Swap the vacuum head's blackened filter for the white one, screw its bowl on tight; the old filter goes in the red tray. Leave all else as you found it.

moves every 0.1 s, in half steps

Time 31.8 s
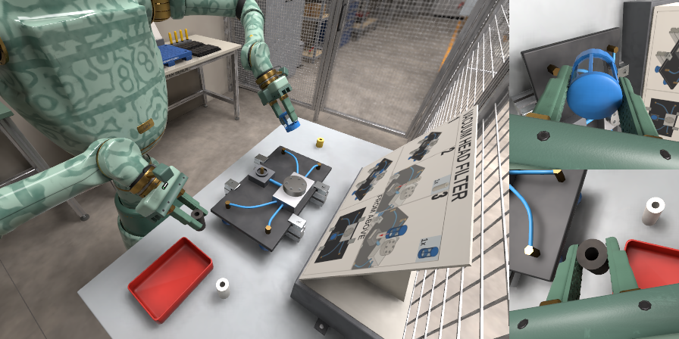C543 R472612323569571483476500403026e378572291 L532599411551577461542438433046e494534500

R436536418500524500500
R442532426500520500500
R452526440498518499500
R466518457498514499500
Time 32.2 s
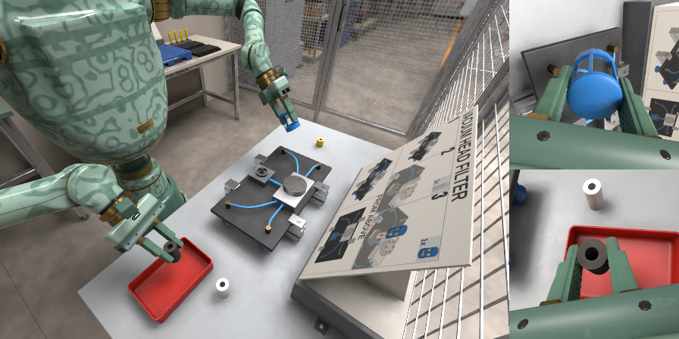C543 R460619309566570473462500407026e364566287 L532599411551577461542438433046e494534500

R478510473
R491504487499502502500
hold
R499500502500502500500
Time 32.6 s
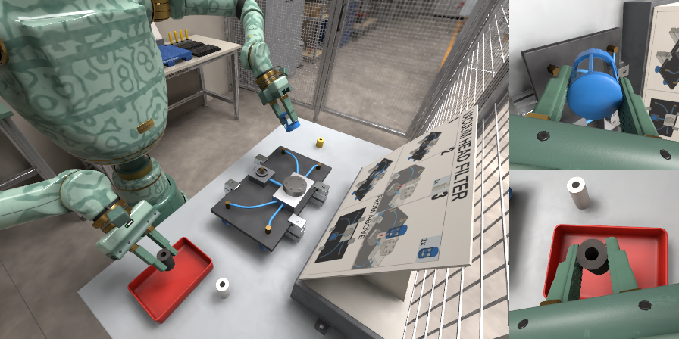C543 R458620306565570471460499408026e362564287 L532599411551577461542438433046e494534500

hold
hold
R500512500
R501526498
